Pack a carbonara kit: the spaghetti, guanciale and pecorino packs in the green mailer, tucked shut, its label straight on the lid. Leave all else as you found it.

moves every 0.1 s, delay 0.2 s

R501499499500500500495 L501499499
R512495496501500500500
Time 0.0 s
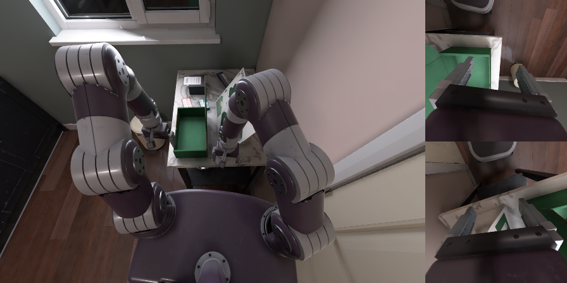C560 R515689337500600501401500512094e524565315 L443671348500600500401500512094e449552316

R529490492503500501496
R539486489505500502500
R543485487506500501495
R544484488506500500500e532484483 Le500500501
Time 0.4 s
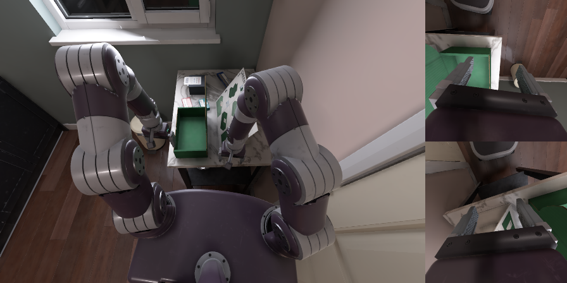C560 R525685334498600505401498512085e532561313 L443671348500600499401500512094e449552315

R543485488506500499495
R543484489506501499500
R544483490506501498495
R545483490506500496500
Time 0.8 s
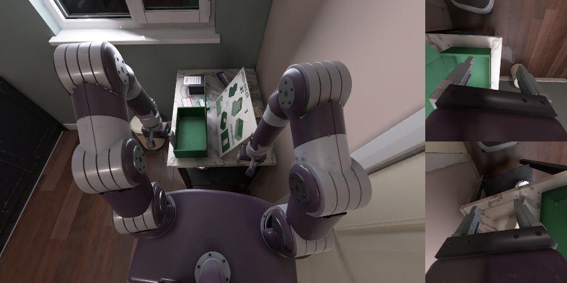C560 R540679330498599513401496512075e542555308 L443670348500600499401500512094e449551316

R546484489506501495500
R536488491504501496500
R518494495
Re499507476
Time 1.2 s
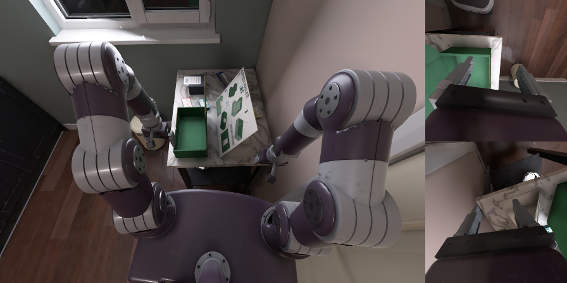C560 R559672325503597522401500513070e555549294 L443670349500600500401500512094e448551316

Re497508477
R502500500
Re496508477
hold
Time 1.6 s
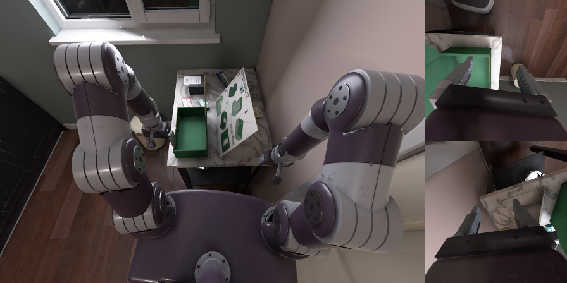C560 R561672325504597522401501513070e556549294 L443670348500600499401500512094e449551316

hold
R508503518500498499500 L484501492500505500497
R515507537500496498500e509512525 L468503485499510501493
R517509544500496498500e510514532 L463504484498511501500e488500498
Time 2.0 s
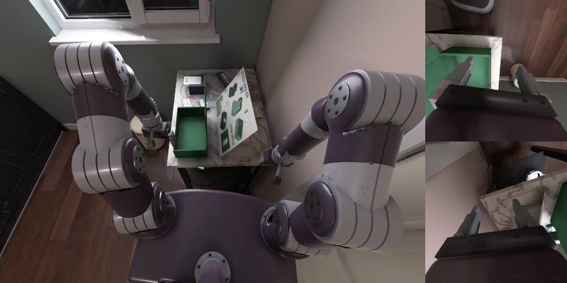C560 R561672326504597522401501513070e555549294 L442670348500600500401500513093e449551316

R515510545500496498500e510515533 L463504484498512501497e489502497
R512511546501496499500e505510518 L463503482499512501500e478503494
R509511546502497499500e505520526 L463503480499512501497e487500496
R504512546502498499500 L464504478498512501500e478504492
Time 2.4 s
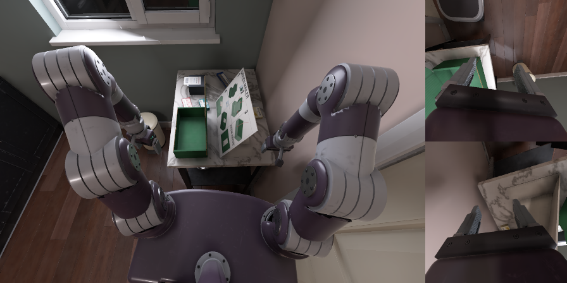C560 R568678348505597522400504506070e560557308 L425673340499600498405500532084e437552313

R501513547503498499500 L465504477498512501500e478504492
R500513547503498500500 L467504475499513501500e480502490
R499512548503498500500 L468503473499513502497e481501488
R499512548503498500500 L470503471499513502500e481501487
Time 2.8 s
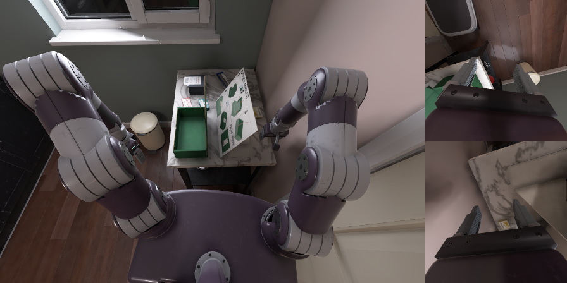C560 R569684368505597524400504503070e561567320 L410675331499600496413501549081e428554309

R499513547503498500500 L473503469499512501500e481501485
R499513547503498499500 L474503468499512501500e481502484
R499512547503498499500 L474503468499513501500e482502483
R499512548503498500500 L474503467500513501500e482503482
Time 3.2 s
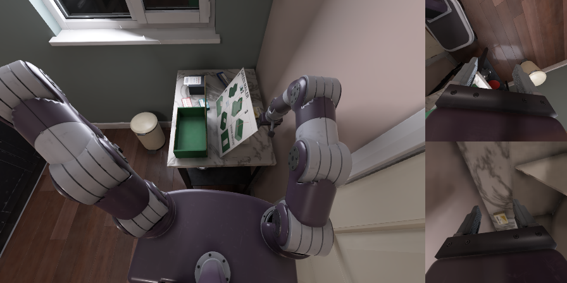C560 R569690389504596527400504500070e560581329 L398676319497600496423500564078e419554303

R499512544503498500500 L476503469500512501497e483503483
R499507527 L486502481499507501497e490502491
L495500493
hold
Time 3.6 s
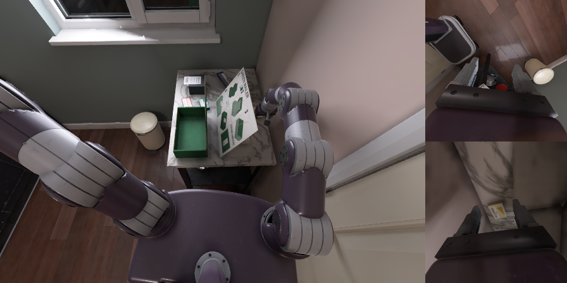C560 R569694405504596529400505498070e560593334 L389678308496600497434500575075e413555297

L501498498500500500500
hold
hold
hold
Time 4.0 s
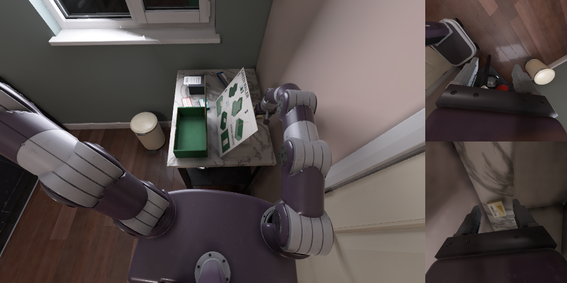C560 R569694406504595530400505498070e560595335 L388678307496600497435500576075e412555296

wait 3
R501499498 L501498498
hold
R501499499
hold
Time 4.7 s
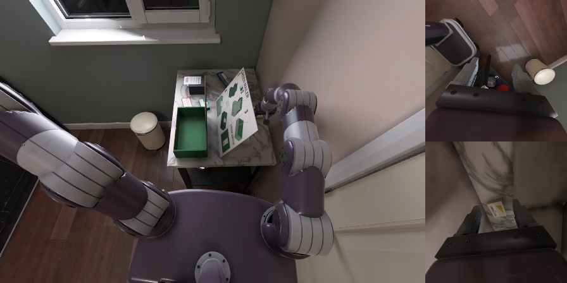C560 R569694406504595530400505498070e560595335 L388677307496600497435500576075e413555296

R501499499
R503499496 B501500502
R506499493501501500500 B503500505
R510499490 B505500508
R513499487500502500500 B507500511
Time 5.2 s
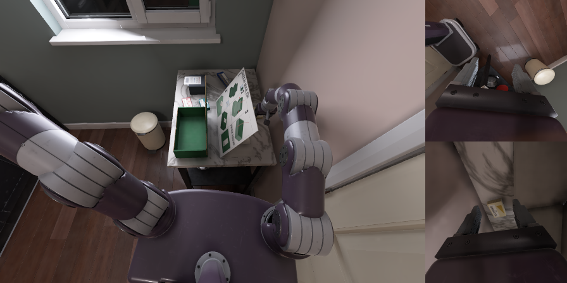C560 R570694405504595530400505498070e560594335 L388677307496600497435500576075e413555296

R515499483500503500500 B509500515
R516500479500504500500 B511499518
R518499477499504500500 B513499519
R520499476499504500500 L501499499 B514500520
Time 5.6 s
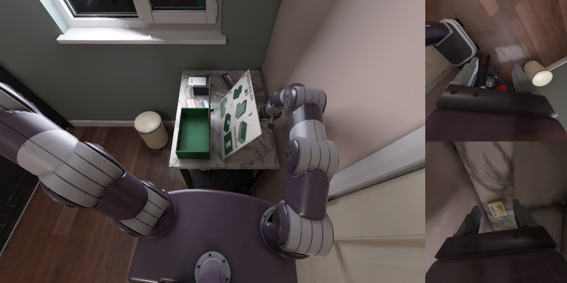C560 R575694400505595531400505502070e563591332 L388677307496600497435500576075e413555296

R520499474500504500500 B514500522
R519499474500504500500 B513500522
R519499473500505500500 B514500522
R518499473500505500500 B513500521
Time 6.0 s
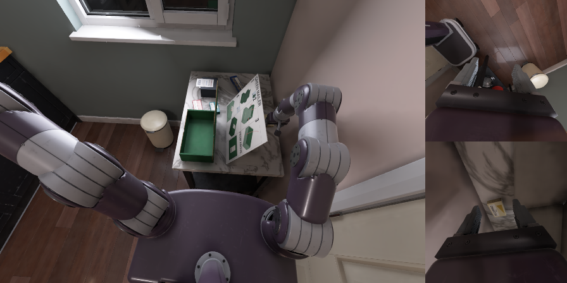C560 R584694387507595530400505509070e569584328 L388678307496600497435500576075e412555296

R516499476499504500500 B512500520
R514500477499503500500 B511500518
R512500480500503500500 B510499516
R510500484500503500500 B508499513
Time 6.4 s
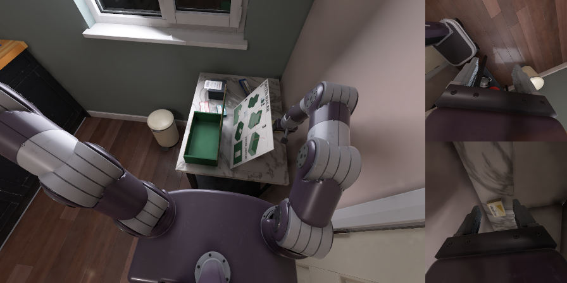C560 R591694377509595529401505515070e573580324 L388678307496600497435500576075e412555296

R508499487 B506500509
R505499491500501500500 B504500506
R502499496
hold
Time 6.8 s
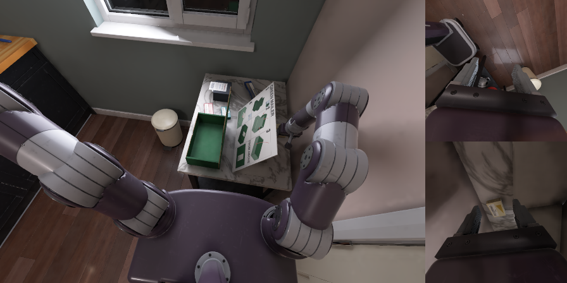C560 R594694372510595529402505518070e575579322 L388677307496600497435500576075e412555296

R501499498
hold
hold
hold
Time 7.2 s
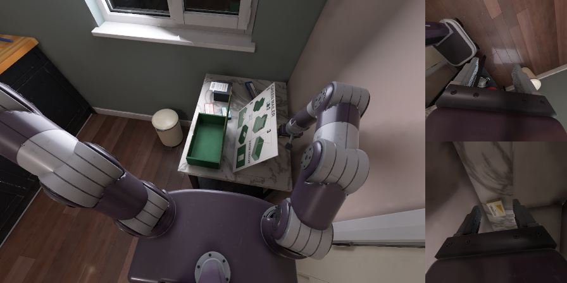C560 R594694372510595529402505518070e575579322 L388677307496600497435500576075e412555296

R507510518500497500500
R513520537500494500500
R516525545501493501500
R515525544501493501500
R511525534501494500500
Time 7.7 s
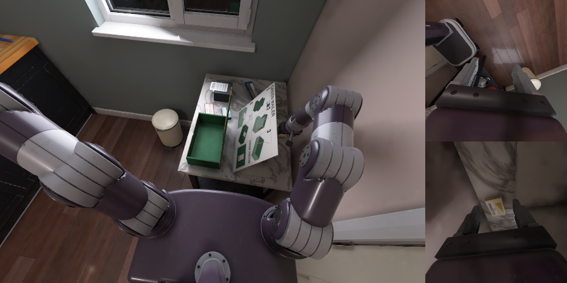C560 R598700382508595529401505512070e578592328 L388677307496600497435500576075e413555296

R507525523
R504525514
R503523509
R502514505
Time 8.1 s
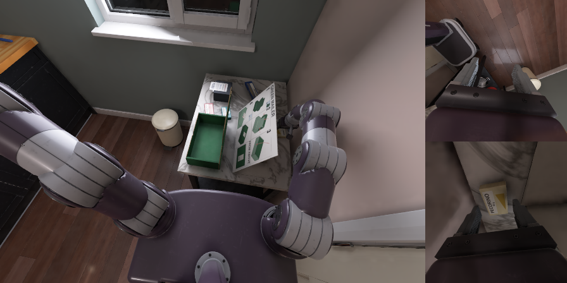C560 R602710395506595529400504506070e579607331 L388677307496600497435500576075e412555296

R500504501501499500500
hold
R500499499
hold
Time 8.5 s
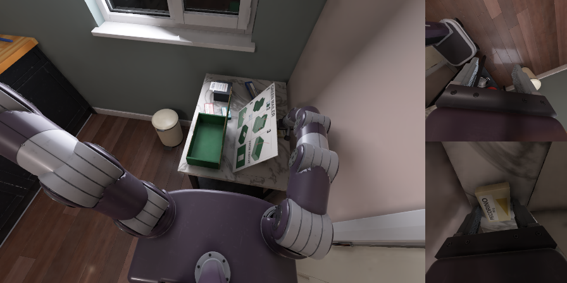C560 R602716397505595530400504505070e579615331 L388677307496600497435500576075e412555296

R501499499500500500460
R501499499500500500460
R500499499501500500460
R500499499501500500490
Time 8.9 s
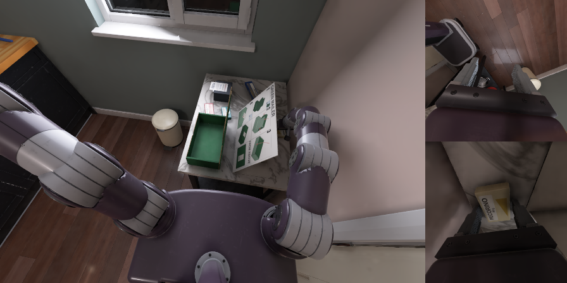C560 R602716397505595530400504505055e580615331 L388677307496600497435500576075e412555296

R500497498500500500490
R499484495498501500490
R496470489497503500500
R490464476493506501500
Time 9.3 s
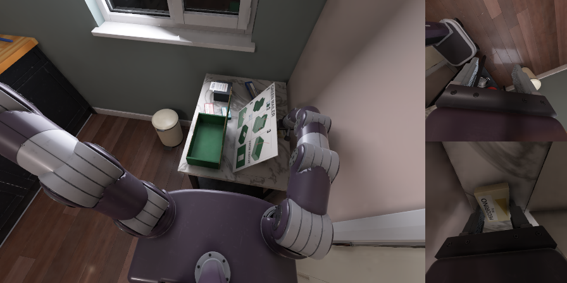C560 R602716397506595530400504505055e579612331 L388677307496600497435500576075e412555296

R486465464489507501500
R485469455489506502500
R486475450490504503500
R488478448491503503500
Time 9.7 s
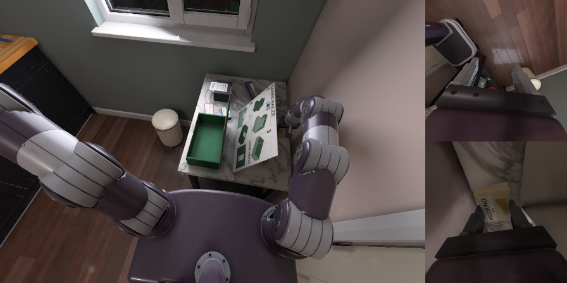C560 R599703388507597522401504512055e577597330 L388678307496600497435500576075e412555296

R488480448491503503500
R487482446492502503500
R487484446492502504500
R488486446493502504500
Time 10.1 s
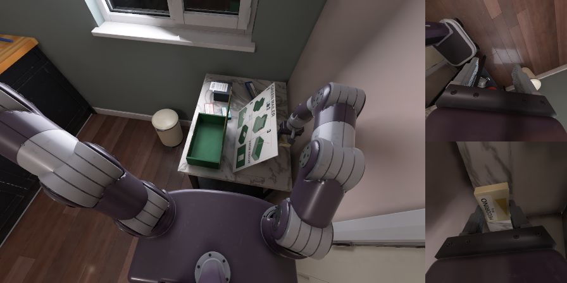C560 R592692364504600509402502517055e575576321 L388677307496600497435500576075e412555296

R488489445493502503500
R487491444493502503500
R487492444493503503500
R487492445494503503500
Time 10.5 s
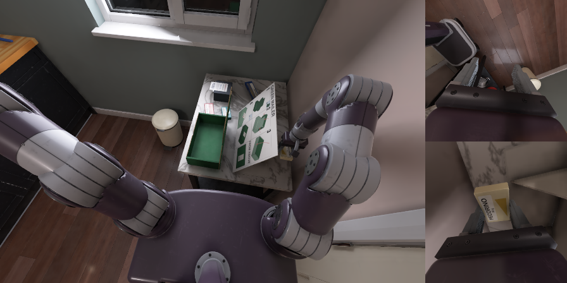C560 R587687341499600500402499520055e574566313 L388677307496600497435500576075e412555296

R487492445494502503500
R487492444493502503500
R487493448494502503500
R492495468496501502500
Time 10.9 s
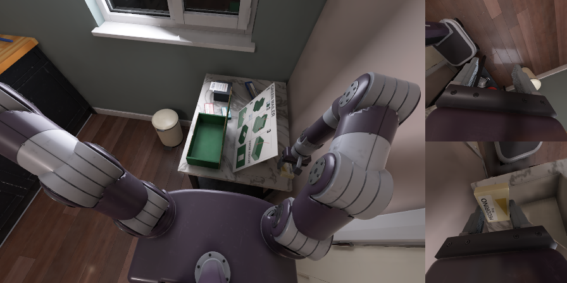C560 R582684321496600493403497523055e574561306 L388678307496600497435500576075e413555296

R497498487
hold
hold
hold
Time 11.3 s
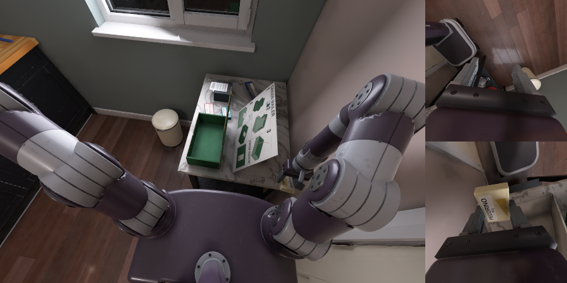C560 R578682308493599487403496525055e575557302 L388677307496600497435500576075e413555297

hold
B500502498
B498508492
B496516484
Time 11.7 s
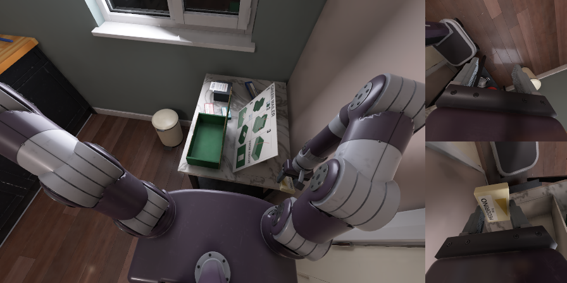C560 R578682307493599487403496525055e575558301 L388677307496600497435500576075e412555296

B493524475
B491533467
B490541459
B489547452
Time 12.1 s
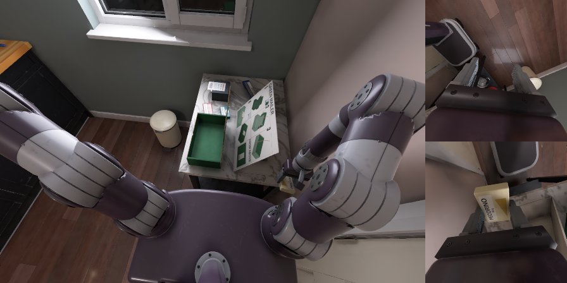C560 R577683307492599487403496525055e572557300 L388677307496600497435500576075e410555297

B488554445
B487559441
B486563437
B486566433
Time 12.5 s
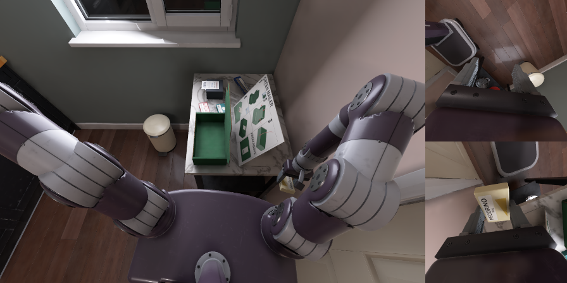C560 R578682307492599487403496525055e574558302 L388677307496600497435500576075e412555297

B486568431
B485569430
B485569431
B486567433
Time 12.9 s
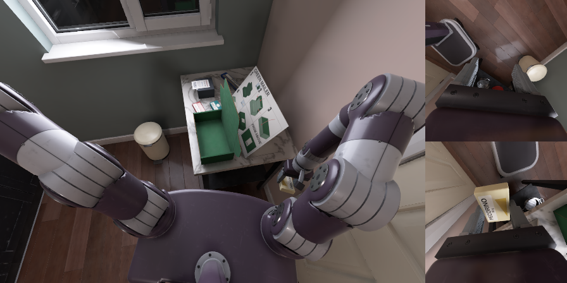C560 R578682308493599487403496525055e574558302 L388677308496600497435500576075e412555297

B487563435
B487560438
B487556444
B488550450
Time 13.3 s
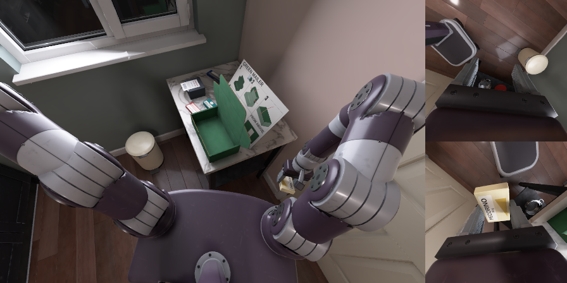C560 R578682307493599487403496525055e573557300 L389678307496600497435500576075e411555299

B490544456
B492536463
B493528470
B494520479
